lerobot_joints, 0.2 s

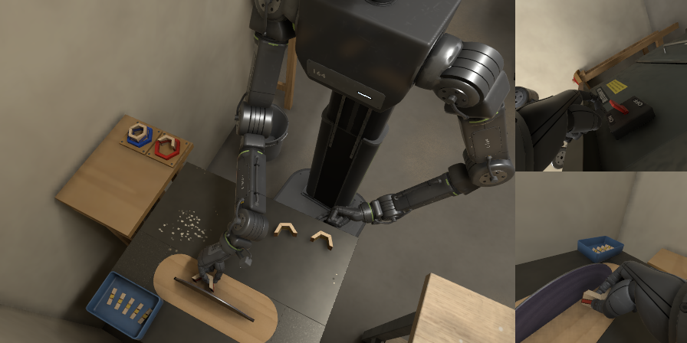R joints 25 -2 -37 68 -30 -66 110, 607 -53 935, 44 25 -86, 56 -82 5, 0, tips 12 31 104, 14 47 105, 5 38 53, -9 36 47, -18 35 43. L joints -17 36 -51 79 19 37 -87, 272 122 820, 96 -14 -26, 14 99 0, 0, tips 28 -65 79, 24 -92 102, 4 -33 53, -8 -31 49, -19 -31 46. Torso joints 914. Base. Camera 691 181 1878, -39 -30 -87, -58 81 -2
{"right_j1.pos": 25.3, "right_j2.pos": -1.6, "right_j3.pos": -37.1, "right_j4.pos": 68.2, "right_j5.pos": -30.4, "right_j6.pos": -66.5, "right_j7.pos": 109.8, "right_grip.pos": 0, "right_thumb_x.pos": 12.4, "right_thumb_y.pos": 30.5, "right_thumb_z.pos": 103.9, "right_index_x.pos": 13.8, "right_index_y.pos": 47.0, "right_index_z.pos": 105.4, "right_middle_x.pos": 5.3, "right_middle_y.pos": 37.9, "right_middle_z.pos": 52.8, "right_ring_x.pos": -8.9, "right_ring_y.pos": 36.4, "right_ring_z.pos": 47.3, "right_little_x.pos": -18.4, "right_little_y.pos": 35.2, "right_little_z.pos": 43.1, "left_j1.pos": -17.2, "left_j2.pos": 35.5, "left_j3.pos": -51.4, "left_j4.pos": 79.1, "left_j5.pos": 19.1, "left_j6.pos": 37.1, "left_j7.pos": -86.8, "left_grip.pos": 0, "left_thumb_x.pos": 28.0, "left_thumb_y.pos": -65.3, "left_thumb_z.pos": 79.3, "left_index_x.pos": 24.4, "left_index_y.pos": -92.2, "left_index_z.pos": 102.3, "left_middle_x.pos": 4.3, "left_middle_y.pos": -33.5, "left_middle_z.pos": 53.4, "left_ring_x.pos": -8.3, "left_ring_y.pos": -31.4, "left_ring_z.pos": 49.1, "left_little_x.pos": -18.6, "left_little_y.pos": -31.2, "left_little_z.pos": 45.8, "t1.pos": 914.2, "forward.pos": 0.0, "left.pos": 0.0, "turn_left.pos": 0.0}

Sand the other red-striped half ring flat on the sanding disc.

{"right_j1.pos": 25.6, "right_j2.pos": -1.7, "right_j3.pos": -37.1, "right_j4.pos": 67.5, "right_j5.pos": -30.3, "right_j6.pos": -66.0, "right_j7.pos": 110.0, "right_grip.pos": 0, "right_thumb_x.pos": 13.4, "right_thumb_y.pos": 39.5, "right_thumb_z.pos": 100.9, "right_index_x.pos": 14.8, "right_index_y.pos": 38.0, "right_index_z.pos": 101.4, "right_middle_x.pos": 5.2, "right_middle_y.pos": 38.1, "right_middle_z.pos": 53.2, "right_ring_x.pos": -9.1, "right_ring_y.pos": 36.6, "right_ring_z.pos": 47.1, "right_little_x.pos": -18.1, "right_little_y.pos": 35.2, "right_little_z.pos": 43.0, "left_j1.pos": -17.2, "left_j2.pos": 35.5, "left_j3.pos": -51.4, "left_j4.pos": 79.2, "left_j5.pos": 19.1, "left_j6.pos": 37.1, "left_j7.pos": -86.8, "left_grip.pos": 0, "left_thumb_x.pos": 27.7, "left_thumb_y.pos": -65.9, "left_thumb_z.pos": 79.0, "left_index_x.pos": 24.5, "left_index_y.pos": -92.2, "left_index_z.pos": 102.3, "left_middle_x.pos": 4.3, "left_middle_y.pos": -33.4, "left_middle_z.pos": 53.4, "left_ring_x.pos": -8.1, "left_ring_y.pos": -32.1, "left_ring_z.pos": 49.1, "left_little_x.pos": -17.6, "left_little_y.pos": -30.5, "left_little_z.pos": 46.0, "t1.pos": 914.3, "forward.pos": -0.1, "left.pos": 0.0, "turn_left.pos": 0.0}
